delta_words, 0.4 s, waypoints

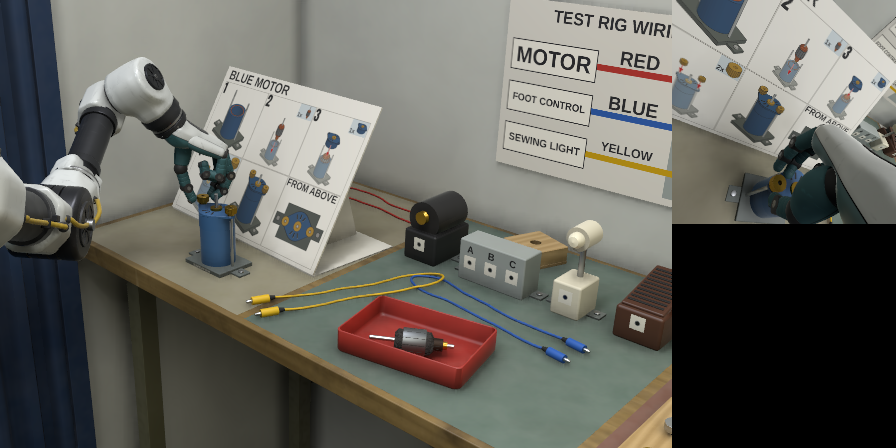R -214 498 1356, 0 100 0, 88 1 48, 22, tips 14 28 124, 24 65 125, 6 65 125, -10 40 61, -21 39 56. Base. Camera 1477, 1 38 93, 100 -2 0

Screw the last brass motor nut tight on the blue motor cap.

R right 0 ccw 54 close 1t501502500i500501500m500499500r500500504l500499504 B500500500
